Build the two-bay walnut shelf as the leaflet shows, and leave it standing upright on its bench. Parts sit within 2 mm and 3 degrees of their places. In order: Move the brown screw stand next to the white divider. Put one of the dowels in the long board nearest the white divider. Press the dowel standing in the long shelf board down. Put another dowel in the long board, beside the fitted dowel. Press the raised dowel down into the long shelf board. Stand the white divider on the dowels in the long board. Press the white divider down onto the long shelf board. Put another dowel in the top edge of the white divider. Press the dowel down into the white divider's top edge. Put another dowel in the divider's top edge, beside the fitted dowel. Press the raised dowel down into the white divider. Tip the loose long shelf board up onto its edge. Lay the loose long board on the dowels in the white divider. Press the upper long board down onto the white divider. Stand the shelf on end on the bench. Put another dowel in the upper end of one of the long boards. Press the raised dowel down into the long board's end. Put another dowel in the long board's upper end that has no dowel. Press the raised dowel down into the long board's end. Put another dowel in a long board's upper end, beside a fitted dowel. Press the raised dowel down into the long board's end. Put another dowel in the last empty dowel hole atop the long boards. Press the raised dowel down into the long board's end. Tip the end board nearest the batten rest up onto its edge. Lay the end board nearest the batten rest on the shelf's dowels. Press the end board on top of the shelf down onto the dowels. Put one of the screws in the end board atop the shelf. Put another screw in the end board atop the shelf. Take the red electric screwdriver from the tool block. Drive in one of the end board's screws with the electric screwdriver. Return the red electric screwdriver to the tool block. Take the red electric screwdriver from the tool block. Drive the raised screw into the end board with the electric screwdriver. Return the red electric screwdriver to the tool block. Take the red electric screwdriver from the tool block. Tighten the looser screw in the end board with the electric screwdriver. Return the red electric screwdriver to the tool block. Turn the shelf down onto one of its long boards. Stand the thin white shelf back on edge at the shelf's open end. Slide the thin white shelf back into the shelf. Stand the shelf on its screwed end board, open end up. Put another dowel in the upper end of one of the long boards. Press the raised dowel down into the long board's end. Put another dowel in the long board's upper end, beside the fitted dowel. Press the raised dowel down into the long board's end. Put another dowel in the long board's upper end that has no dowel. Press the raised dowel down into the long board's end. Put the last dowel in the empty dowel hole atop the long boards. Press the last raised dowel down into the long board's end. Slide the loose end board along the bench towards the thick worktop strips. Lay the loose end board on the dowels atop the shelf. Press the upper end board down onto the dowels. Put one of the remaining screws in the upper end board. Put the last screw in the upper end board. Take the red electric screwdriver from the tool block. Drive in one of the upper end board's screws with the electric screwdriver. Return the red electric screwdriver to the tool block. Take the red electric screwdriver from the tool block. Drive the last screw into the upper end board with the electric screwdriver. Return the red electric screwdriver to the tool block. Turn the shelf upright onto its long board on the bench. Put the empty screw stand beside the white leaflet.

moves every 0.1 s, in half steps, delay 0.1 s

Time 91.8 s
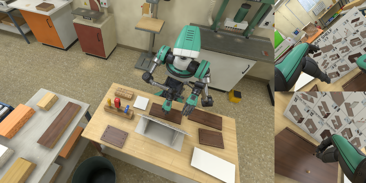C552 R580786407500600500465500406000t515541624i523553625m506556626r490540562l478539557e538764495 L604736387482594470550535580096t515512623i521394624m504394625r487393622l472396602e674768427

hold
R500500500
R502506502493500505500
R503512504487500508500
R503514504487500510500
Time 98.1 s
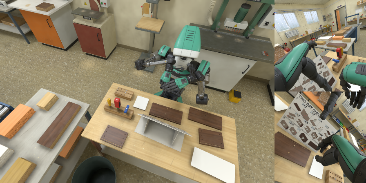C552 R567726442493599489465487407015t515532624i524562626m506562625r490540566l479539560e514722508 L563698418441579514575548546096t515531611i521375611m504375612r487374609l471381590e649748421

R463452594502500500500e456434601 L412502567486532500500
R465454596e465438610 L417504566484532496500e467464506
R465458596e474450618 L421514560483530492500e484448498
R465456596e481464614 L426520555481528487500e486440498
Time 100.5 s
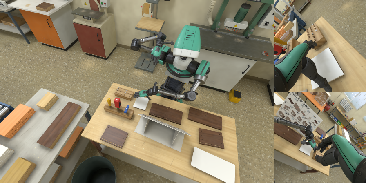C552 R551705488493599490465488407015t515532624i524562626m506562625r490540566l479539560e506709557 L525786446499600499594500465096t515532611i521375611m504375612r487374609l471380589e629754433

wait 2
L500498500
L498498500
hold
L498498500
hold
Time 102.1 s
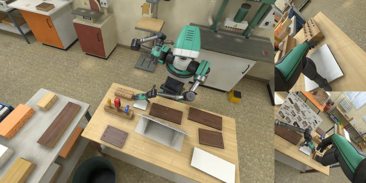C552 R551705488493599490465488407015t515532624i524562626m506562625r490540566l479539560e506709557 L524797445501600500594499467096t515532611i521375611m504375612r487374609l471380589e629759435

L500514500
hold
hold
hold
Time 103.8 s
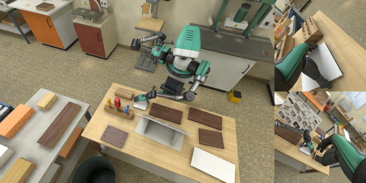C552 R551705488493599490465488407015t515532624i524562626m506562625r490540566l479539560e506709557 L524799445500600500594500467096t515523617i521384619m504385621r487386618l472397603e629760435

L500456500t498490503i500511504
L500444500t498488503r501505502
L500444500
L500450500t497488504i500513505m500506501r501507502
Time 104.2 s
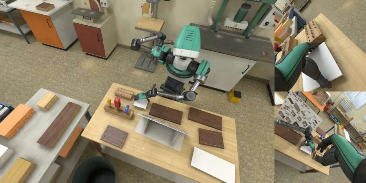C552 R551705488493599490465488407015t515532624i524562626m506562625r490540566l479539560e506709557 L524789445500600500594500467096t516522618i521384619m504385621r488386618l472397603e628755434

L500464502t497487504i500514505
hold
Lt497484505i500515505
Lt497483505m501506501
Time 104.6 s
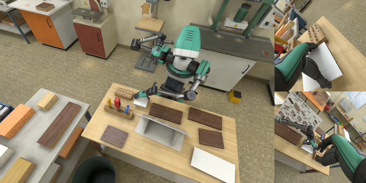C552 R551705488493599490465488407015t515532624i524562626m506562625r490540566l479539560e506709557 L524785445500600500594500467096t516523618i521385619m504386621r488387618l472397603e628753433

Lt497481505i500515505m501507501
hold
Lt497479506i500516506m500507502r500507502
Rt514506500i502513501m500505502r500500502
Rt538522491i503542498m501528505r499500517l500499504 Lt497478506i500518506m500508502r500508503
Rt548539477i503560487m500559499r496526548l497508529 Lt497476506
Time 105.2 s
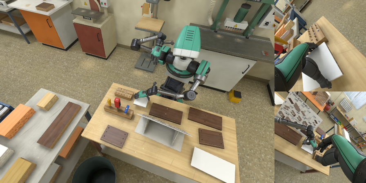C552 R551705488493599490465488407018t523535625i525570627m506565627r490540567l479539560e506709557 L524785445500600500594500467096t515523618i521385619m504386621r488387618l472397603e628753433

Rt535552462i501562473m498571485r492578546l487543544
Rt504553456i499537478m497558475r493598515l478576524 Lt497474507i499519506m500508502r500509503
Rt491535470r496577484l482570499 Lt497473507i499520506r500510503
Rt492514488i500506494m499510491r500525487l492535488 Lt497471507m500509502
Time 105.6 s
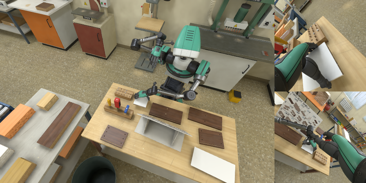C552 R551705488493599490465488407031t565594582i526637604m505644612r483624614l461595603e506709557 L524785445500600500594500467096t515523618i521386620m504387622r487387619l472397603e628753433

Rt498500501i497493507m500497502r501504497l498509493
Rt498485510i491464523m499459518r501480512l500496503 Lt497469507i500521506r501510503
Rt488472513i491430527m500413503r504431510l507467512
Rt476460507i495422514m502407467r506407476l517432495
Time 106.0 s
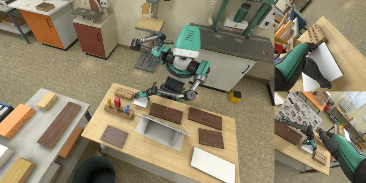C552 R551705488493599490465488407012t557594583i520618618m504623622r484626612l458612594e506709557 L524785445500600500594500467096t515523618i521386620m504387622r487388619l472397603e628753433

Rt467457495i499448502m503441450r506429451l518433466
Ri500478497r503472454l506460460
Rt488484495i500493498
Rt494495497m500499497r500500493
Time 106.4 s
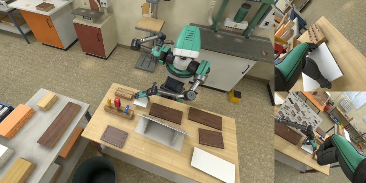C552 R551705488493599490465488407000t525547582i516554626m506544576r490540570l476538566e506709557 L524785445500600500594500467096t515523618i521386620m504387622r488388619l472397603e628753433

R503502496t498498498i501495499l501500495 L503494496502500502500
R503520480499494496500 L512476485507496507500
R503542460499486492500 L526458471513492512500
R504564440499480490500 L538440455520488517500
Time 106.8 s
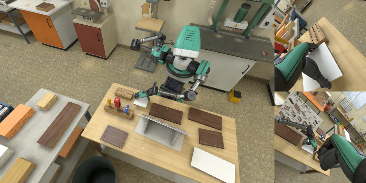C552 R551708485495599489468488406000t522544580i518547624m506543575r490540566l477538560e505711557 L525782443497600503595504468096t515523618i521386620m504387622r488388619l472397603e632754431

R506578426498478488500 L544426445524486519500r501511503
R507584420498476486500 L546420440525486522500e562504472
R507584420498474486500 L548420442528486520500
R507584420496474485500e493538489 L548420442528486520500
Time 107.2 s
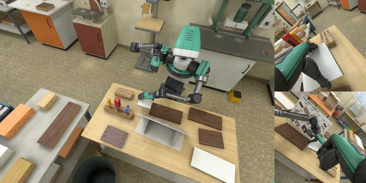C552 R552724469506599489483490402000t522544580i518546624m506543575r490540566l478538560e503720555 L534767432481596519595523480096t515523618i521386620m504387622r488388619l472397603e645756425

R507584420496476485500e494536483 L548420442528484520500
R507586420496476485500e495538473 L548420442528484520500
R507586418496476485500e497540463 L548420442528484518500
R505586418496476485500 L548422442528484518500
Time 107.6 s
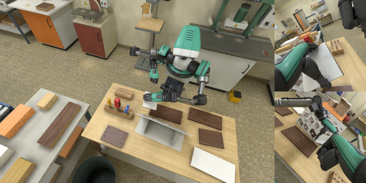C552 R554742452518598490501490401000t522544580i518546624m506543575r490540566l478538560e502728548 L544749421464587535592539498096t515523618i521386620m504387622r488388619l472397603e655757423

R505584418496476485500 L548418442528482518500t496470507m501508501r501512504
R505584418496474485500 L546418442528482516500
R507586418496474485500 L542418443528482516500
R505586418496476485500 L525418445528482516500t497470507i500520506r500513504
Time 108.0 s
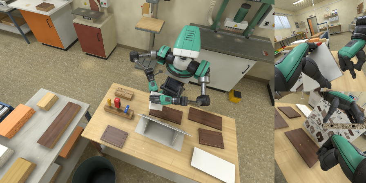C552 R555760435530595493518487402000t522544580i518546624m506543575r490540566l478538560e503738536 L553732409448572546585549519096t514523618i521387620m504387622r488388620l472397603e661756421

R504584422496478485500 L509418451528482514500
R504568436498482488500 L493424463528482514500
R504550452497486492500e522528455 L489436476528482514500t498470507r501514504e497486496
R501526474 L508464501529480512500
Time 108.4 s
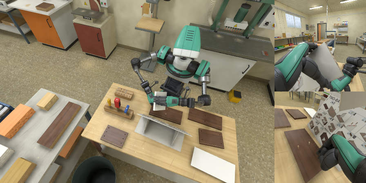C552 R557776420540592498531484406000t522544580i518546624m506543575r490540566l478538560e508747524 L553715399435556552576551540096t514523618i521386620m504387622r487388620l472397603e659752420

R501508492498498500500 L531490524531480512500
L551514545531480512500
L559526554531482510500
L563532557531482508500
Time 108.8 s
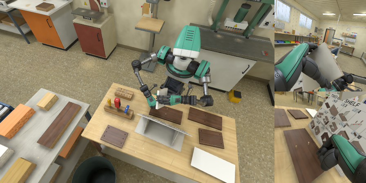C552 R557778418541591498534483407000t522544580i518546624m506543575r490540566l478538560e509747523 L560713405423538551564546562096t514523618i521387620m504387622r488388620l472397603e675762424

L565536555531482508500
L568544553531482506500
L568554549533484506500
L565568543534484504500
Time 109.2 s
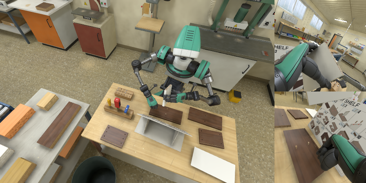C552 R557778418541591497533483407000t522544580i518546624m506543575r490540566l478538560e509747523 L574721416414521546551533579096t514523618i521387620m504387622r488388620l472397603e699768434

L558584532532484504500
L539596511530486502500
L520604488528486502500
L502602472526488501500
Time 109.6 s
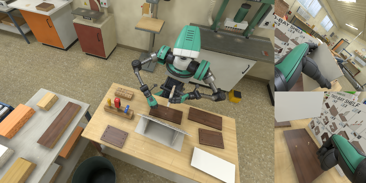C552 R557778418541591497533482407000t522544580i518546624m506543575r490540566l478538560e509747523 L584739420409509540541515590096t514523618i521387620m504387622r488388620l472397603e712775450

L492596467522490501500t499470507m499507501r501515504
L494582473514494500500
L496570485508496499500
L499558494
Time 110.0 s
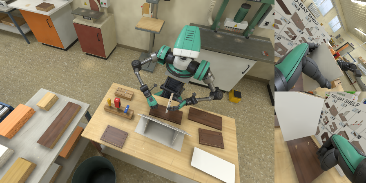C552 R557778418541591497533483407000t522544580i518546624m506543575r490540566l478538560e509747523 L583758414406503535535503594096t515523618i521386620m504387621r487388620l472397603e711779455

L500548498
L502528498
L502510500
hold
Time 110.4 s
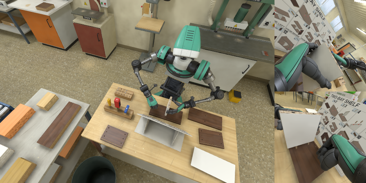C552 R557778418541591497533483407000t522544580i518546624m506543575r490540566l478538560e509747523 L583766414406503534534502594096t515523618i521386620m503387621r487388620l472397603e713777455

hold
L500498500
hold
L498502498
L499508494
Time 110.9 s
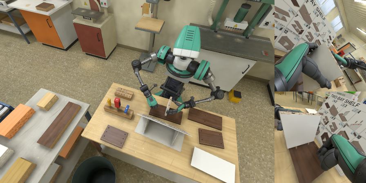C552 R557778418541591497533483407000t522544580i518546624m506543575r490540566l478538560e509747523 L583766414406503534534502594096t515523618i521386620m503387621r487388620l472397603e713777455

L499512492
L501514494
L502510498
L502510500
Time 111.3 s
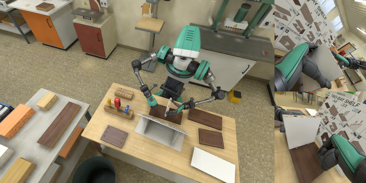C552 R557778418541591497533483407000t522544580i518546624m506543575r490540566l478538560e509747523 L583769412406503534534502594096t515523618i521386620m503387621r487388620l472397603e714774452

L500510500
L500512500t497471507m501507501r500516504
L500512500
hold
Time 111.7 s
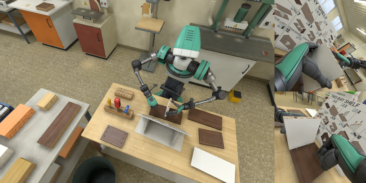C552 R557778418541591497533482407000t522544580i518546624m506543575r490540566l478538560e509747523 L583770412406502534534503594096t517524618i522387620m505387621r488389620l472397603e714773451

hold
L500512500
L500516500t493471507
L500518500
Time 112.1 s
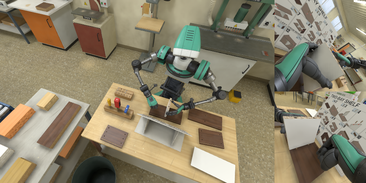C552 R557778418541591497533482407000t522544580i518546624m506543575r490540566l478538560e509747523 L583771412406502534534504594096t518524618i522387620m505388621r488389620l472397603e714772450

L500518502
hold
Lt491471507r499515504
hold
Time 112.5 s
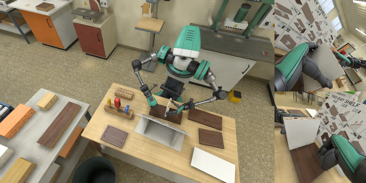C552 R557778418541591497533482407000t522544580i518546624m506543575r490540566l478538560e509747523 L583771412406502534534504594096t518524618i523387620m506388621r489389620l472397603e714772450

hold
L500518502t492485505i499510504m499503501r499507502l500499500
L500520502502500498500t501500500i499500500m500499500r499500500
Lt500501499i499499499m500499499r499499499
Lt500502499i499499499m500499499r499499499l500499499
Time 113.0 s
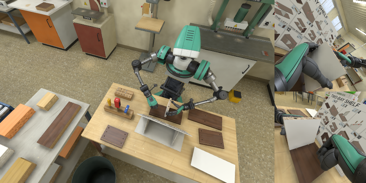C552 R557778418541591497533483407000t522544580i518546624m506543575r490540566l478538560e509747523 L583773413406502534534504594096t521525617i523385619m506386621r489387619l472396602e715770449

L500506502502500498500t498502498i500499499m500498498r500498499l500498499
L502502500t498502498i500498498m500497498r500498499l500497498
L515498496t499506495i499492494m499492494r500489492l500490493
L528498490t497508491i498487489m499487490r499486488l498483485
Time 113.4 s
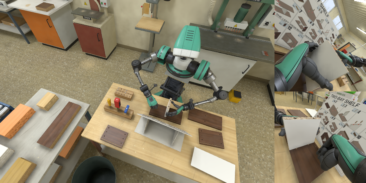C552 R557778418541591497533482407000t522544580i518546624m506543575r490540566l478538560e509747523 L584774412406503534534503594096t518529614i523382617m505382618r489383616l472393600e716768448

L536498487t498507492i498488490m499488490r499490491
L540496485t498504495m499492494r499492493
R500500500 L538496489l499495494
L530498490
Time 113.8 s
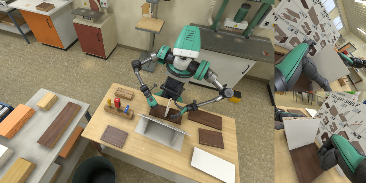C552 R557778418541591497533483407000t522544580i518546624m506543575r490540566l478538560e509747523 L592773409406503534534503594096t516536606i521370607m504370609r488370605l470376585e721753444

L517500494l500498498
hold
hold
hold
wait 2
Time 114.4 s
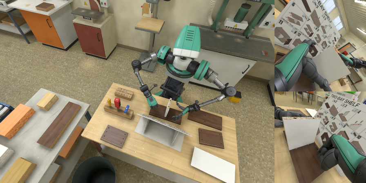C552 R557778418541591497533483407000t522544580i518546624m506543575r490540566l478538560e509747522 L594773409406503534535503594096t516536606i521370607m504370609r488369605l469375583e722751444

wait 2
Lt504497502
Lt531477510i501496498m500497500r499499499
Lt558445506i503494496m500489500r498497499l498500501
Lt562413487i505491494m500481496r496491497l495501501
Lt530398465i504491492m500482494r496491497l492501501
